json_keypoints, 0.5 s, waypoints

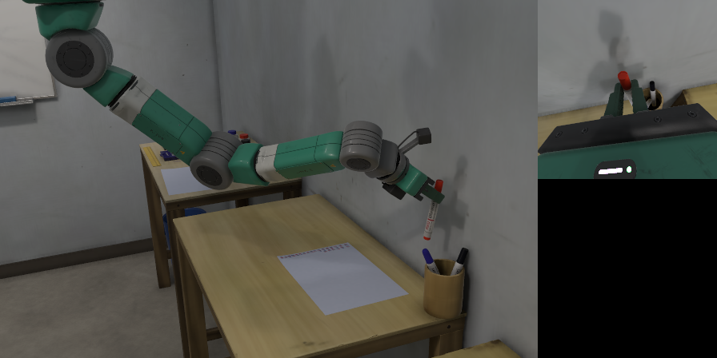R 642 -317 260, 80 11 -59, 4 -99 -13, 15. Base. Camera 7 -1234 686, 28 90 -33, 95 -31 -5
{"arm": {"points": [546.8, -330.6, 331.9, 641.7, -300.2, 262.7, 643.1, -334.7, 258.2]}, "base": [0.0, 0.0, 0.000]}

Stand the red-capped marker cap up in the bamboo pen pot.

{"arm": {"points": [565.1, -398.9, 287.9, 657.4, -372.2, 215.3, 658.2, -391.9, 211.9]}, "base": [0.0, 0.1, 0.000]}
